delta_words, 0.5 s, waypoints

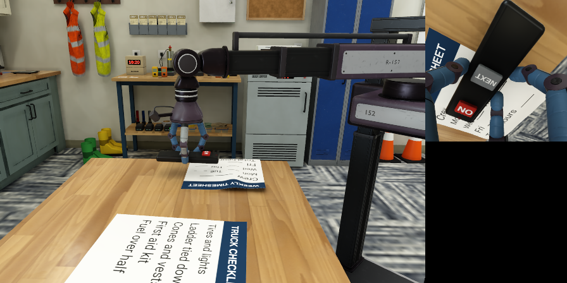R -70 304 824, -1 100 0, 5 0 100, 47, tips 0 -44 147, 21 14 145, -21 14 145. Camera 1260, 0 31 95, 100 -1 0

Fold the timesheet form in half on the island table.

R right 104 away 2 tipaway 0 close 15t500525493i498484496m501485497
